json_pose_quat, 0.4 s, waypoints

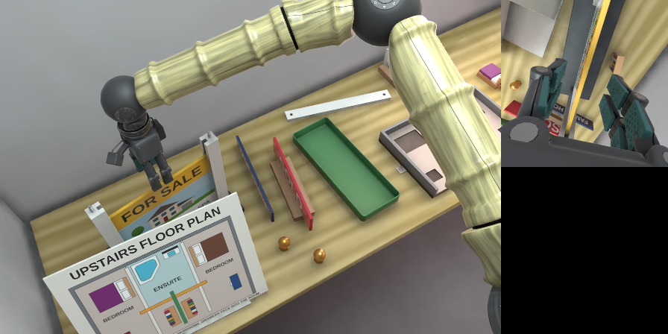R 830 -273 290, 0 0 -100, 90 -43 0, 56. Base. Camera 310 143 1144, 31 -49 -81, -89 -46 -6
{"arm": {"position": [0.830, -0.273, 0.290], "rotation": [0.002, -0.845, -0.535, 0.000], "gripper": 0.056}, "base": [0.000, 0.000, 0.000]}

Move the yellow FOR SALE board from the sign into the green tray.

{"arm": {"position": [0.831, -0.274, 0.229], "rotation": [0.000, -0.845, -0.535, -0.001], "gripper": 0.024}}
